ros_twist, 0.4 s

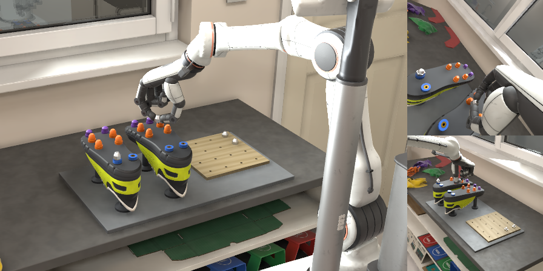R 645 203 211, 3 2 -100, 82 57 4, 3, tips 24 49 154, 26 84 157, 9 63 94, -15 59 84, -31 58 76. Base. Camera -889 861 981, 80 -41 -44, -44 -89 4

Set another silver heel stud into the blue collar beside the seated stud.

twist: {linear: {x: -0.135, y: 0.180, z: -0.039}, angular: {x: 0.00, y: 0.00, z: 0.00}}
gripper: {position: 0.000}
thumb: {thumb_x: 0.000, thumb_y: 0.000, thumb_z: 0.000}
index: {index_x: 0.000, index_y: 0.000, index_z: 0.000}
middle: {middle_x: 0.000, middle_y: 0.000, middle_z: 0.000}
ring: {ring_x: 0.000, ring_y: 0.000, ring_z: 0.000}
little: {little_x: 0.000, little_y: 0.000, little_z: 0.000}
cmd_vel: {linear: {x: 0.000, y: 0.000}, angular: {z: 0.000}}
